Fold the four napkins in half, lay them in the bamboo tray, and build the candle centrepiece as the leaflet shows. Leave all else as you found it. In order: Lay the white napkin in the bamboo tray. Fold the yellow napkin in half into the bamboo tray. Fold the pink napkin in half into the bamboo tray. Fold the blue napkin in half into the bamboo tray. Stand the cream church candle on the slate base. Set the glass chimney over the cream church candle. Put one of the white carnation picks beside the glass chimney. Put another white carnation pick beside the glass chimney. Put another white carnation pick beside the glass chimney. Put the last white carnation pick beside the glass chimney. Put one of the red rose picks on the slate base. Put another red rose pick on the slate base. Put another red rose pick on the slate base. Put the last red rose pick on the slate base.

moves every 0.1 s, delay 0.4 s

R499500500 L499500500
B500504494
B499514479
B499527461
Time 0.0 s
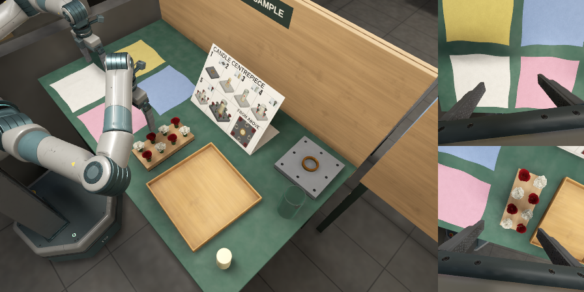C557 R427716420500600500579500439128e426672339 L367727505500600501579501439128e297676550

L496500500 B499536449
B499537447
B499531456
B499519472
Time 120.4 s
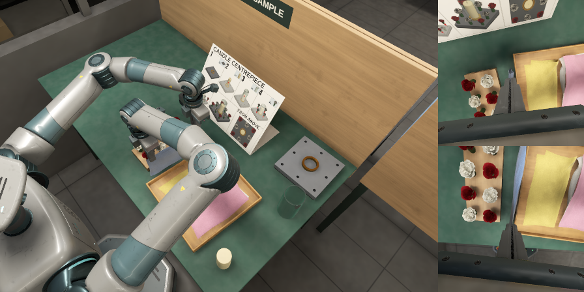C557 R439735389500600500561500421002e498649332 L480735420500600500561500421002e400678445

hold
hold
hold
hold
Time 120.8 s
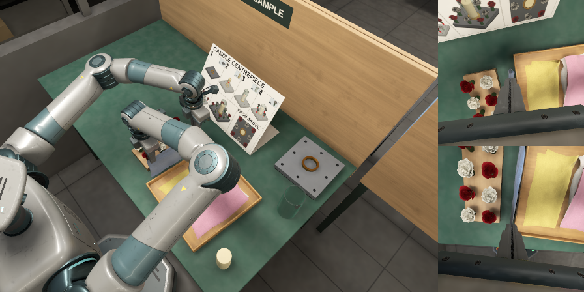C557 R439736389500600500561500421002e499649332 L480736420500600500561500421002e400679446

hold
hold
hold
R500502498 L501502497
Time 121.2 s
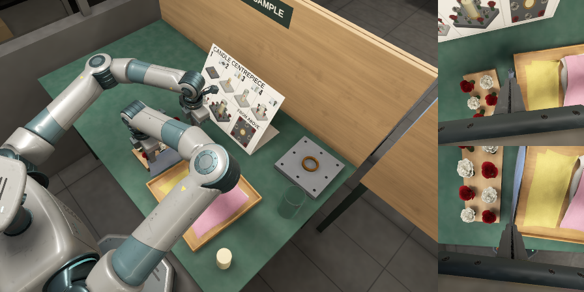C557 R439736389500600500561500421002e499649332 L480736420500600500561500421002e399679446

R501504496501500500500 L502504496
R503507493502500501500 L504507493501500501500
R505509491 L505508491502500501500
R507511488502500502500 L507510488503500502500
R508512487502500502500 L508512486503501502500
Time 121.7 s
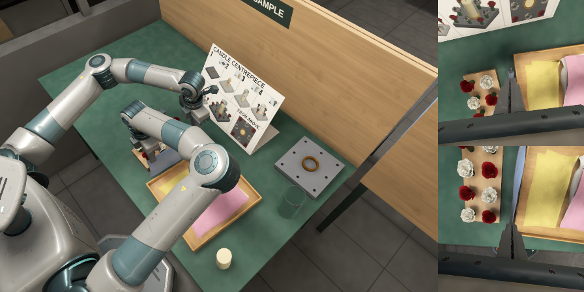C557 R439736389500600500561500421002e499649332 L480736420500600500561500421002e400679445

R509513486503500502500 L509513485503501502500
R510513485503500502500 L510513485503500502500
R511513485504500503500 L510513485504500503500
R511512485504500503500e519509478 L511512486504500503500
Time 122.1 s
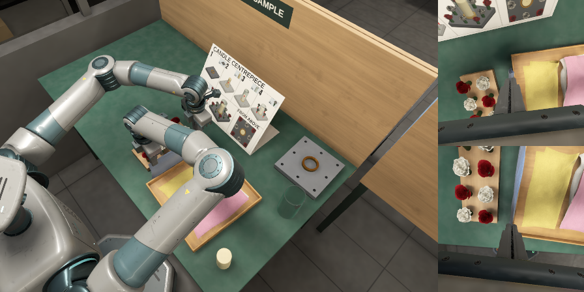C557 R441739386499600502561502421002e502651329 L482739418499600502561502421002e403679444

R511512485505500504500e519509476 L511512485505500503500
R511511486505500504500 L511511485505500503500
R511511486505500504500 L511511486505500503500
R511511486504500503500 L511511486505500504500
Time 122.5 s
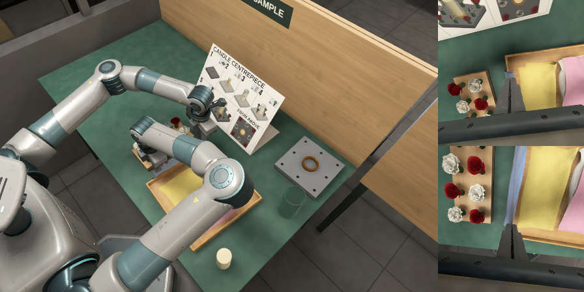C557 R444743382496600506561507421002e508654323 L485743413496600505561507421002e409681440

R511512486504500503500 L511512485505500504500
R510512485504500503500 L510512485505500503500
R510512485505500504500 L510512485505500503500
R510511485505500504500 L510511485504500503500
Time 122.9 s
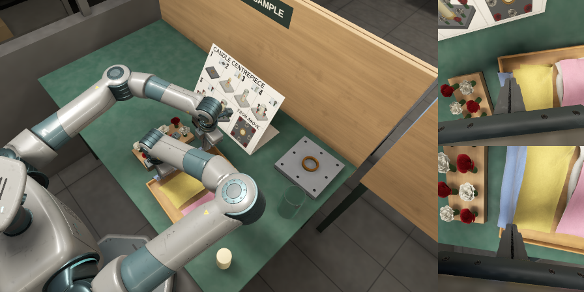C557 R448747377491599511561514422002e514657315 L489747409492599511561514422002e416681434

R510512485505500504500 L510511485504500503500
R510512485504500503500 L510512485505501503500
R510512486504500503500 L510512485505501503500
R509512486504500503500e513514470 L510512486505500504500
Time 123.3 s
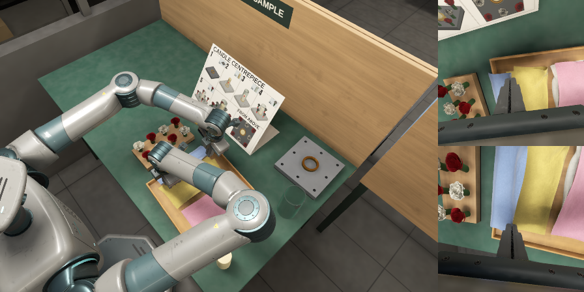C557 R453751372487598517560521423002e522663304 L494751403487598517560521423002e425683425

R510512486505500504500e512515467 L510512486505500504500
R510512486505500504500 L509512486505500503500
R510512485504500503500 L510512485504500502500
R510511485503500502500 L510511485503500502500
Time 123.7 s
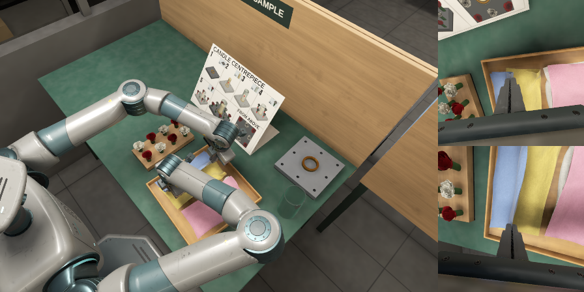C557 R456754367483596521559527424002e526667296 L497754399484596522559527424002e430684419

R509510486502500501500 L509510486503500502500
R508508488502500501500 L508508488
R506506491 L506506490
R504504493501500501500 L504504493501500501500
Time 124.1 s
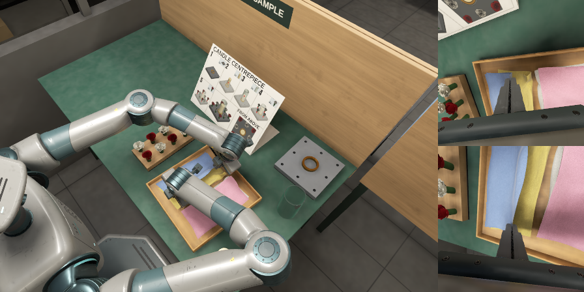C557 R460758363479594527558534426002e529673285 L501758394480594527557534425002e437687410

R502503496
hold
hold
hold
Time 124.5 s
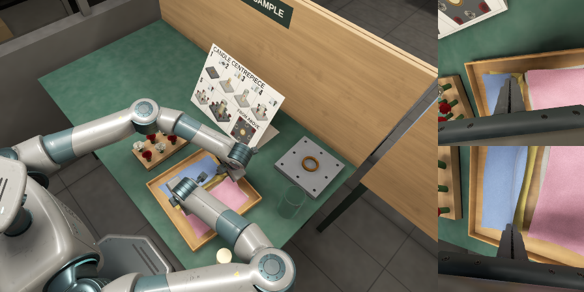C557 R463761358478593529557537427002e531677276 L504761390478593529557537426002e441689401

hold
hold
hold
R498501501
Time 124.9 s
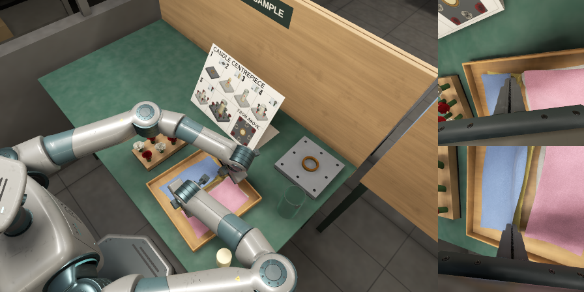C557 R464762357477593529557537427002e532677275 L505762389477593530556538427002e442689400

R498501501501500500500
L499501500
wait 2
R499499499500501500514 L499499500500500500514
R499497498499501500528 L499498500500500500528
R500495498 L499496499
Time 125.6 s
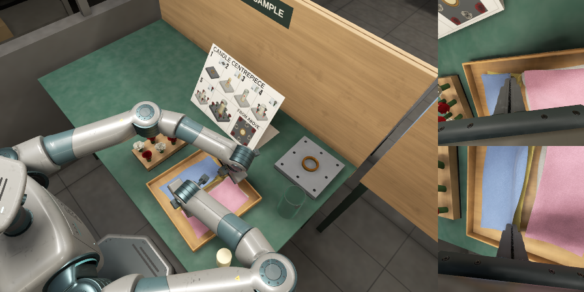C557 R464762358477593530557538427002e532678275 L505762389477593530557538427002e442689400

R500495498500500500510 L499496499500500499510
R500496499 L500496499
R500496499 L500496499
hold
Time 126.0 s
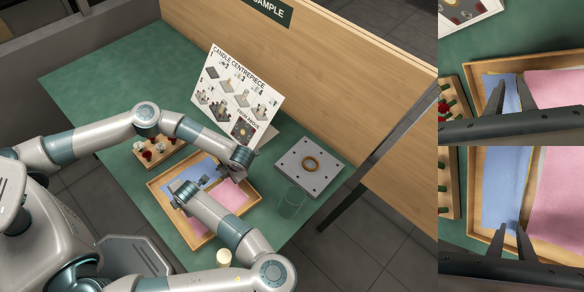C557 R464762357477593530556538426030e532677275 L505762389477593530556538427030e442689400

hold
hold
hold
hold
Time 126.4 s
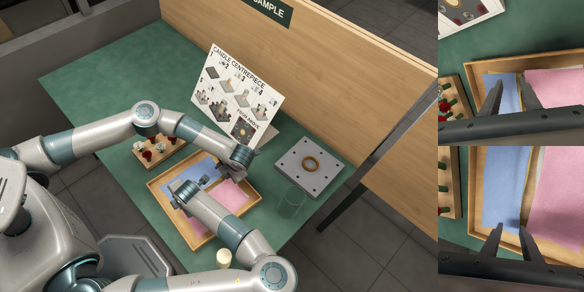C557 R464760357477593530556538426040e532676274 L505760389478593530557537427040e442688400

R499496499499500499500 L500493499499500499500
R499491499498500498500 L500486498497500498500
R499484499497500497500e497481506 L501475498495500497500
R499480499496500497500e495476508 L500467498494500496500
R500475498495500496500 L498458500492499494500
R501471496494500495505 L494451502490498493503
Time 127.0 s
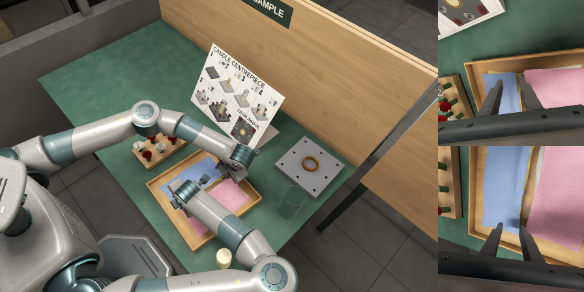C557 R464759357477593529556537426040e531675274 L505759388478593529557537426040e442687401

R503469494493502495500 L486447509489498491500e472466539
R505469491492504495506 L478448515489498491504e463461545
R509470486492506496500 L470454520490498492500e458467548
R513471481492507496506 L466462522490497493500e455477548
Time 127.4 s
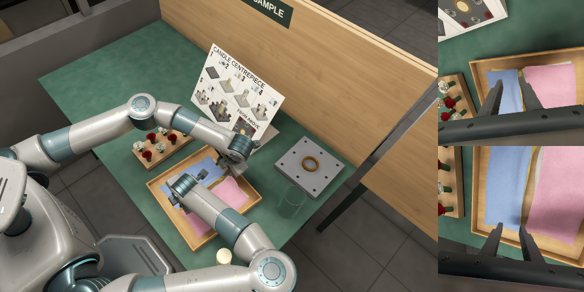C557 R464753356480595526557533425040e530669276 L506749388482596523558530424040e439682404

R517472476492508496500 L463471524493498495500
R519474472492508496505 L460476526495498497505
R520479470492507496500 L457481527
R521485469492507496506e496488475 L454483528498499499500
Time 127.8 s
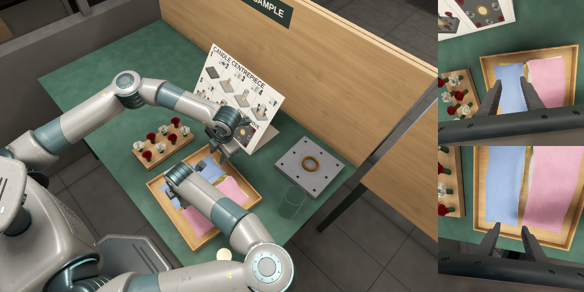C557 R467741353487598517556522420057e527656276 L498730393493599510563512423045e424669423

R521491471494508497500e496492474 L451485529498499499500
R520496472495509497506 L448486530498499499505
R519499471496509498500 L445487530
R520500471497509498505 L445489530499499500503
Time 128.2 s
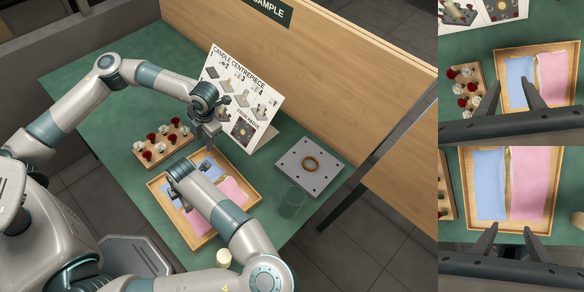C557 R473733345492599511549513414062e525652269 L487723400497600504565505424050e413666433

R522500470498510499500 L444491529499499499500
R523501469498510499505 L445492528498498499500e441501524
R523501468498510499500 L445493526e443501520
R523501468498510498500 L446494525e445500516
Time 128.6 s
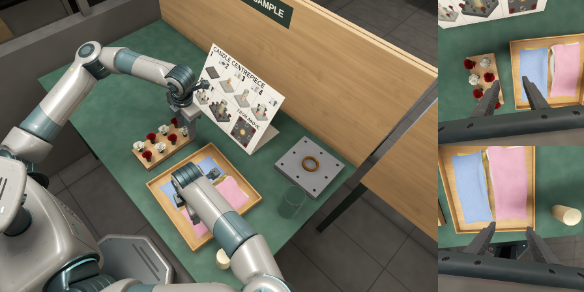C557 R480731335496600505541506409074e525650260 L470718410499600502565503424055e395665445

R523500469498510498500 L446496523
R523500469498510498500e494511464 L445496522500500501503
R522500470498509499500e493511465 L444496521
R521501472498509499500 L444496520
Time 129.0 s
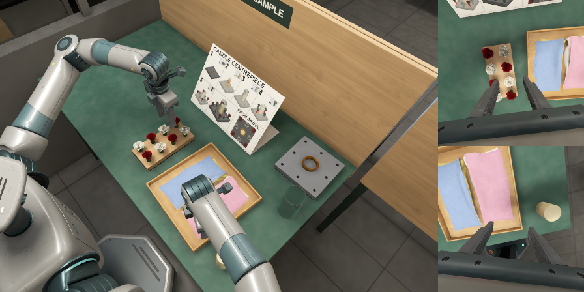C557 R489731324498600503529504404084e524656243 L449714421500600500567500426058e371665455

R520502474498509499500 L443497518
R519505476499509499500 L443498517
R517510480499508499500 L448498515
R513515484499507499500 L455499512
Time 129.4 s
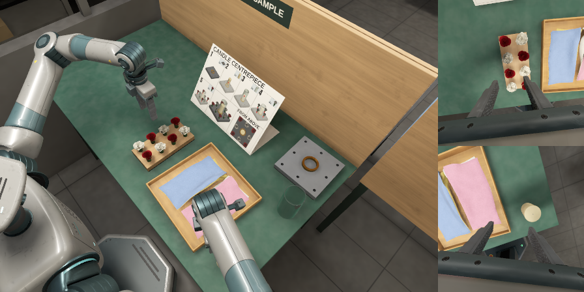C557 R496731315499600502519502402084e523659233 L433713428500600500567500426061e356666458

R509516488499505499500 L465499509
R507514491500504499500 L474500506e474502497
R504509494 L484500504
hold
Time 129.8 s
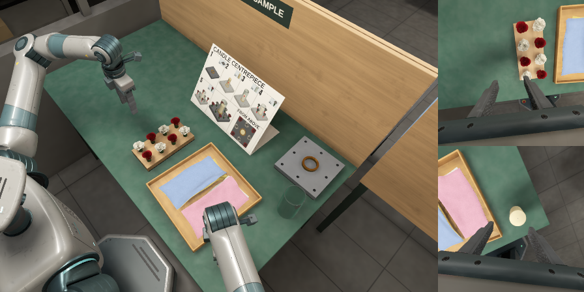C557 R503732306500600500509500400084e521664223 L414712434500600500567500426061e337669459

hold
R499501500
hold
hold
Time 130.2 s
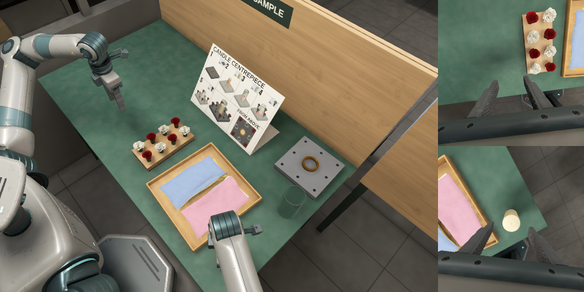C557 R506737303500600500503500400084e520668220 L405712436500600500567500425061e327671458

R499506500500500500497
R499513500
R499523500500500500496
R499530499500500500493e503509502
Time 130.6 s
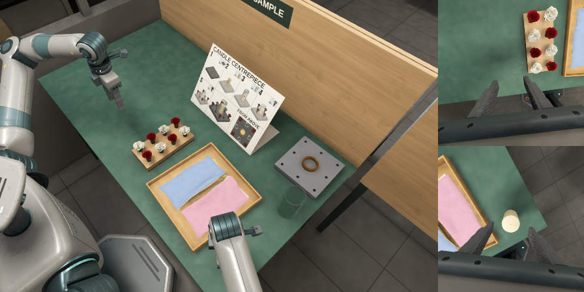C557 R506737303501600500503500400084e520668219 L404712437499600500567500426061e326671458

R499534499500500501495e503509503
R499534499500500501496 L499501499
R500530500
R500523500
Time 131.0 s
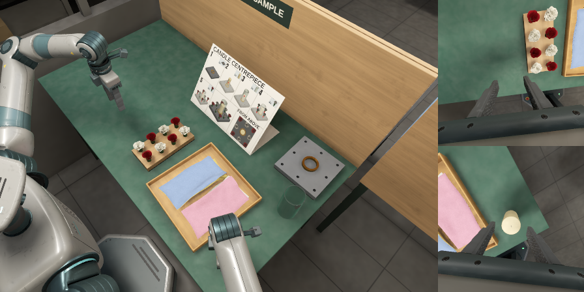C557 R506742303500600500503500400074e520669220 L404712437499600500567500426061e326671458

R500514500
R499507499
hold
hold
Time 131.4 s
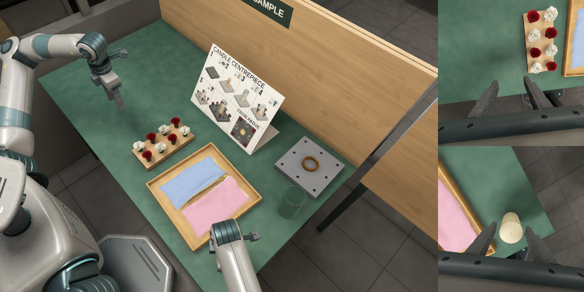C557 R506753303499600499503500400070e522673221 L404712437499600500567500426061e326671458

hold
R499500500500500500460
R499500500500500500460
R499500500500500500460
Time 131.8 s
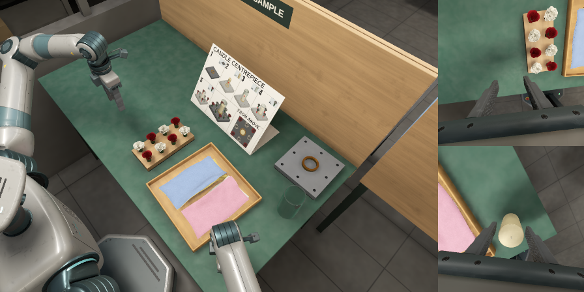C557 R506755303500600500503500400070e522674221 L404712437499600500567500426061e326671458

R500500499500500500490
R500500499500500500490
R499500499500500500490
hold
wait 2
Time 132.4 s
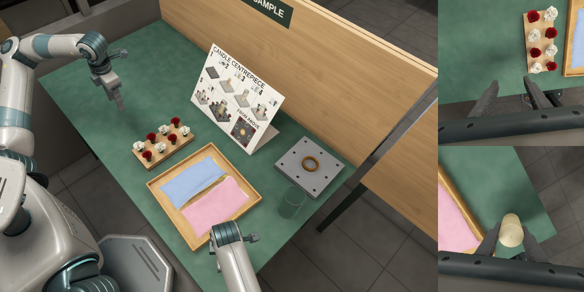C557 R506755303499600500503500400049e522674221 L404712437499600500567500426061e326671458

hold
R500495500
R500488500
R500479500
R500471499501500499500
R500463499e494484496
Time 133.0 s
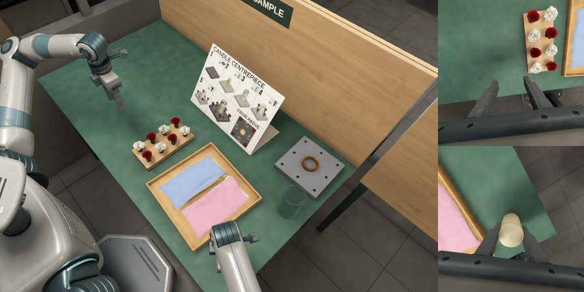C557 R506755303499600500503500400049e522674221 L404712437499600500567500426061e326671458

R500458500
R499456504
R499457509
R499462515
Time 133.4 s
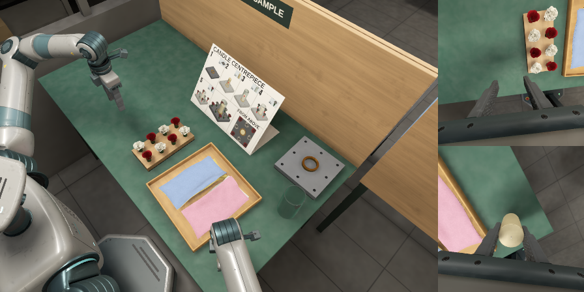C557 R506748303500600500503500400049e521673220 L404712437499600500567500426061e326671458

R500469518
R499477518
R499484515
R499490509
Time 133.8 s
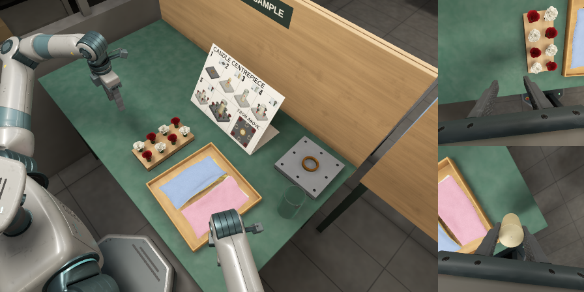C557 R506731306500600500503500400049e520665222 L404712437499600500567500426061e326671458

hold
hold
hold
hold
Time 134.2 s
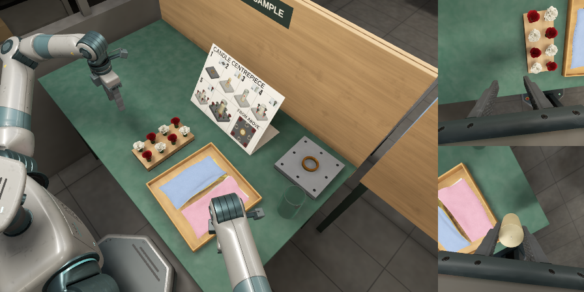C557 R506725311500600500503500400049e521660228 L404712437499600500567500426061e326671458

B501498506
B503494517
B506490531
R500501500 B508486543
B511482554
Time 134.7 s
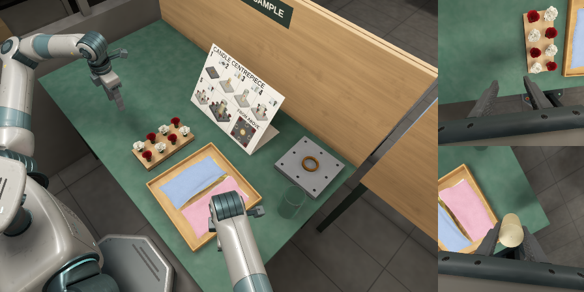C557 R506724312500600501504501400049e522660228 L404712437499600500567500426061e326671457

B512479562
B514477569
B515475575
B516474579
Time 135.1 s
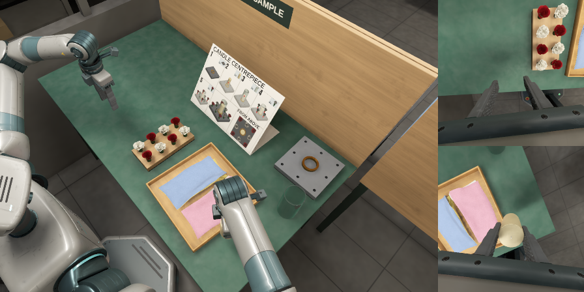C557 R509725323500600500513500401049e530660239 L395712438499600500574500433061e318671452

B516474580
B516475578
B515476574
B514478568
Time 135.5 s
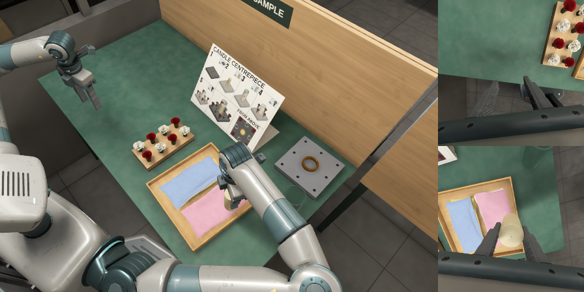C557 R512725348500600500534500406049e550660268 L377712436499600500586500449061e299671436

B512480561
B510483552
B507487541
B505491528
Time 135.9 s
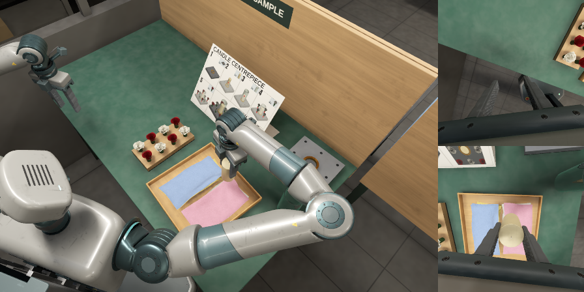C557 R509725378500600500556500417049e566660315 L356712430500600499596500472061e279671407

B503495515
hold
hold
hold
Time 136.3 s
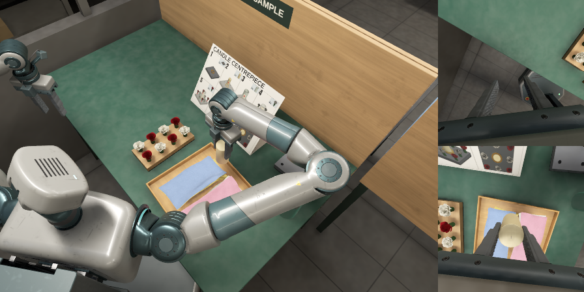C557 R505725392500600500565500424049e568659334 L347712426500600499599500484061e273671395

hold
hold
R506500499
R513500498
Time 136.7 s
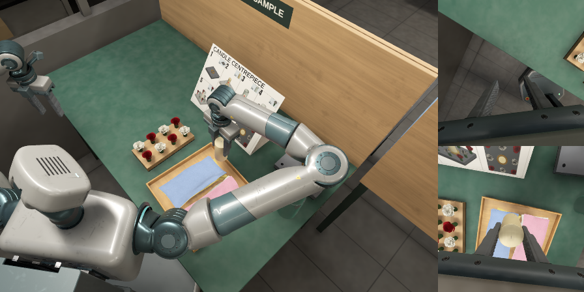C557 R504725394500600500566500425049e569660339 L346712425500600499599500485061e272671392

R523500497
R531500496500501500500
R540500496
R547500496500502500500
R551500497e511519468
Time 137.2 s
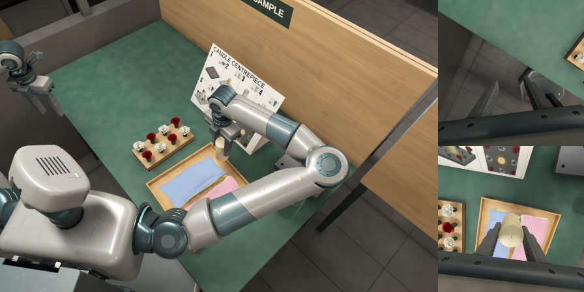C557 R505725394500600500566500425049e569660337 L346712425500600499599500485061e272671392

R553500498
R554500499500501499500
R554500500
R554500501500502499500
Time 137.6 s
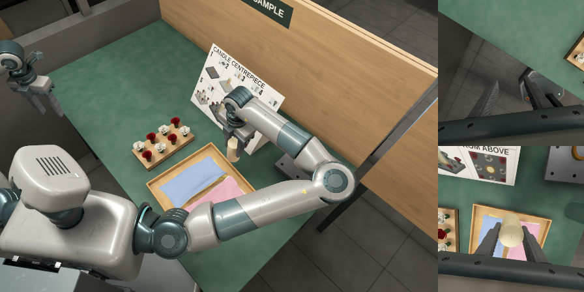C557 R518725393499600500565501424049e574667329 L346712425500600499599500485061e272671392

R553500501
R553500502500502499500
R553500503
R553500505e501504494
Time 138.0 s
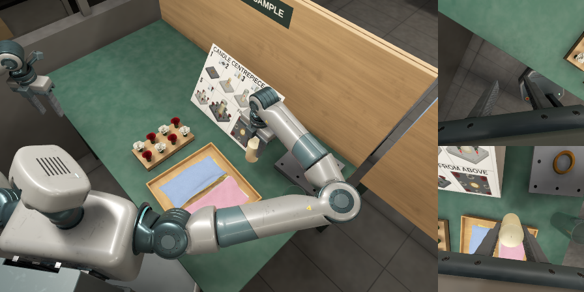C557 R536725393499600500565501424049e577673319 L346712425500600499599500485061e272671392

R552501506500501499500e500499498
R552501507
R551502508
R547502508501501498500
